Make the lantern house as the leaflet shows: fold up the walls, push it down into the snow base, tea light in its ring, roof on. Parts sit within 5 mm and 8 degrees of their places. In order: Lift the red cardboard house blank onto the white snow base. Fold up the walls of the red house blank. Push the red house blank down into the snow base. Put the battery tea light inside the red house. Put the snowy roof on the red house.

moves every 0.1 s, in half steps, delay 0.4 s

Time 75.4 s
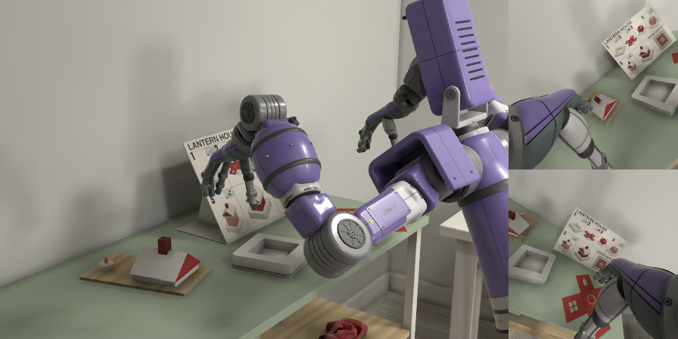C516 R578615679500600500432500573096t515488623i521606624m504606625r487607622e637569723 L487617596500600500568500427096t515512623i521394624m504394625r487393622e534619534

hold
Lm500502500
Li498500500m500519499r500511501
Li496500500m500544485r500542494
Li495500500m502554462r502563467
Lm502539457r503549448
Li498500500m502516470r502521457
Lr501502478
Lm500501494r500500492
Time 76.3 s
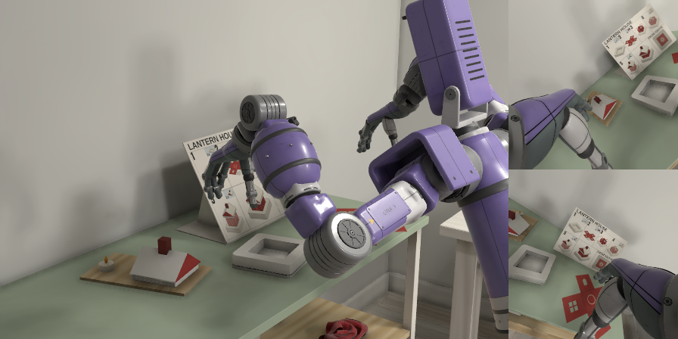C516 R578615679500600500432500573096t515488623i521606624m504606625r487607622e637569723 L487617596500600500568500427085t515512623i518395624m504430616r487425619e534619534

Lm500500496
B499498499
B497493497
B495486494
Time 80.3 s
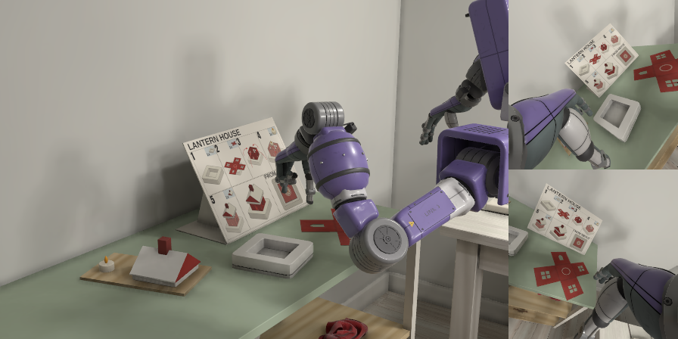C516 R622615697500600500440500580096t515488623i521606624m504606625r487607622e685570734 L522627630500600500558500418053t515500625i515408625m506456575r490460566e558634569

L522558597502512502500t499497497i500502499e478480523
L528550600502512500500t500496499i500503500e472480534
L532540601502514500500i501503499m500500499e467486549
L533530597502514500500t500501500i500501500
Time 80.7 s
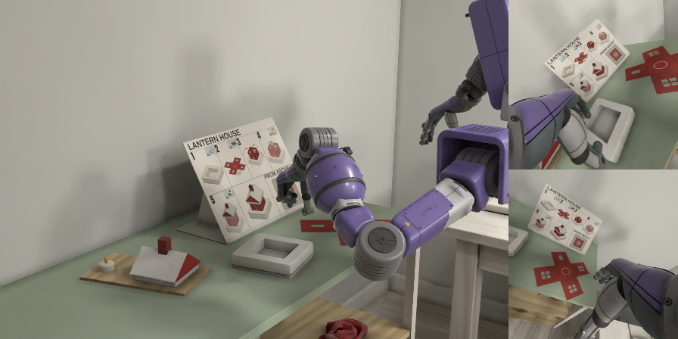C516 R622615697500600500440500580096t515488623i521606624m504606625r487607622e685570734 L524646649501600499551499414029t517484608i516425608m506456575r490460566e559637570

L537522597502512500500t500499500i500501500
L544516603502514500500t500495499i501506498m500500498r500499498
L547510605502516500500t500498500i500499500m500500501r500499500
L548506603502514500500t500499500i499498501
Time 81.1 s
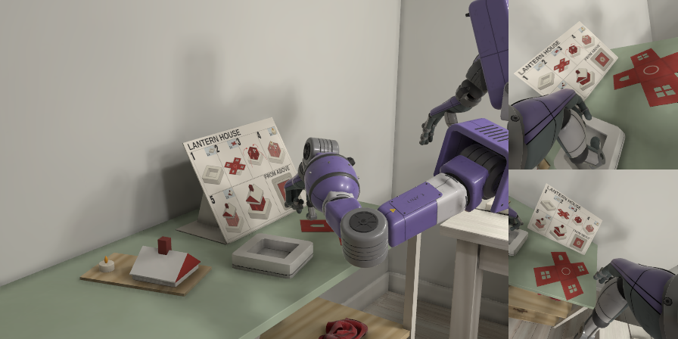C516 R622615697500600500440500580096t515488623i521606624m504606625r487607622e685569734 L530656670500600499542499409022t517479606i517429607m506456574r490460566e553633577

L548504603502514500500i499497501r500500501
L549504605500516500500
L549506605500516500500
L550506604502514500500
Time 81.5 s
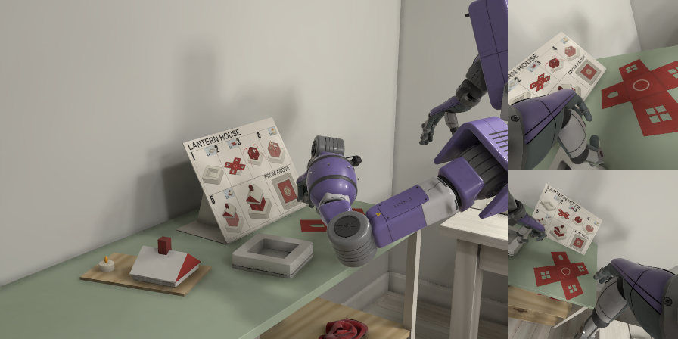C516 R622615697500600500440500580096t515488623i521606624m504606625r487607622e685569734 L539659691500600500533500405019t516477606i517431607m506456574r490459565e550642599

L548506603502514500500
L546506601502514500500
L549506605502516500500
L548506603502516500500
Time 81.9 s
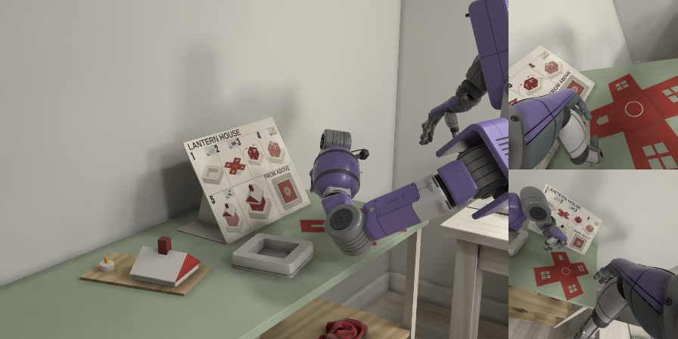C516 R622615697500600500440500580096t515488623i521606624m504606625r487607622e685569734 L548660711500600499523499403020t516477606i517429608m506456575r490459566e552646621

L548506603502514500500
L548506603502514500500
L545518595502514500500
L539538583502512500500
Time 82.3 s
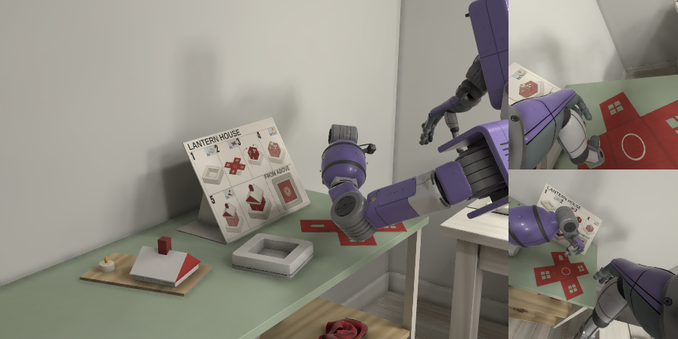C516 R622615697500600500440500580096t515488623i521606624m504606625r487607622e685569734 L560661735500600500511500401020t516477606i517429608m506456575r490459566e558645642

L527556559502508500500
L510564528
L499550506
L498526498
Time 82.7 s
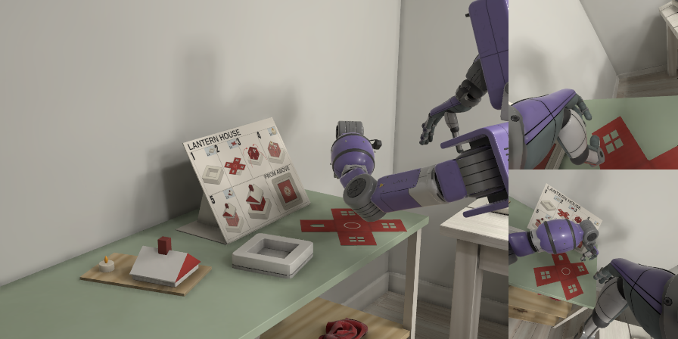C516 R622615697500600500440500580096t515488623i521606624m504606625r487607622e685569734 L570664756500600499501499400020t516477606i517429608m506456575r490459566e568640660

hold
hold
hold
hold
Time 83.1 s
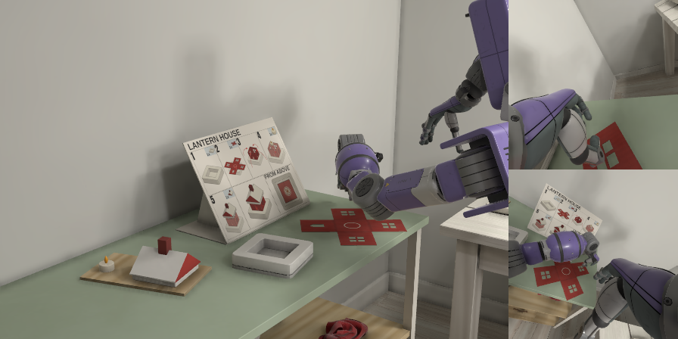C516 R622615697500600500440500580096t515488623i521606624m504606625r487607622e685570734 L572675762500600500498500400020t516477606i517429608m506456575r490459566e574641665

hold
hold
L498500500
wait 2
L500502500
L500516500
L500534500
L500540500
L500536500
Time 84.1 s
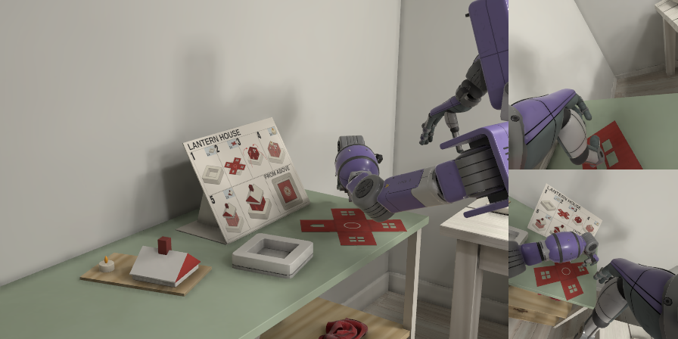C516 R622615697500600500440500580096t515488623i521606624m504606625r487607622e685570734 L572675761500600500498500400020t516477606i517429608m506456575r490459566e574642665

L500530500
L500526500
L500514500
hold
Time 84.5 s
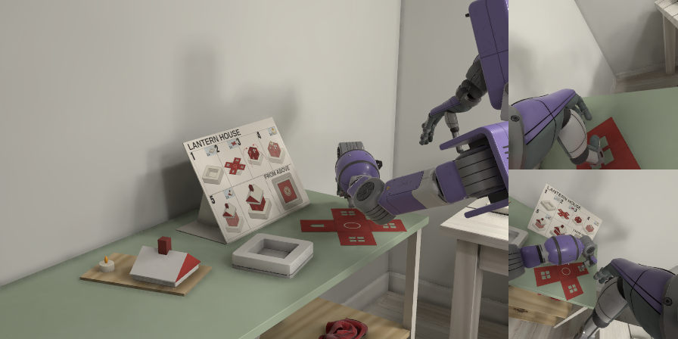C516 R622615697500600500440500580096t515488623i521606624m504606625r487607622e685570734 L572681761500600500498500400020t516477606i517429608m506456575r490459566e575644664

Lt501501501i500499501
hold
Lt501498501i500502501
Lt501496501i500504501
